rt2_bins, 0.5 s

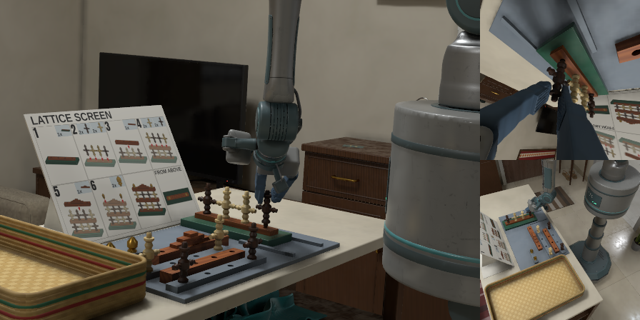R 549 -238 971, 39 -56 -73, 83 56 1, 17. Base. Camera -258 1245 1329, 50 -85 -17, -86 -51 5

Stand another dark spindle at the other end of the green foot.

0 128 127 120 128 128 129 156 128 128 128
